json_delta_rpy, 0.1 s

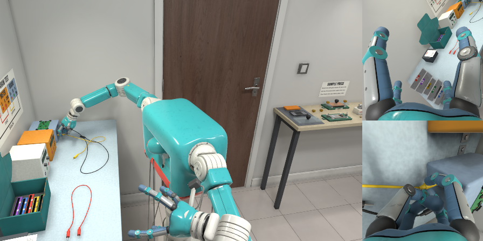R 475 -634 40, 48 -13 -87, 41 -84 35, 0, tips 0 18 94, 13 0 120, 0 13 120, 19 0 72. L 339 472 395, 58 -80 -15, -79 -60 13, 126, tips 0 73 123, 73 0 123, 0 -73 123, -73 0 123. Base. Camera 513 950 914, -41 -78 -46, -89 45 4

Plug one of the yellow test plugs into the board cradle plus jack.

{}
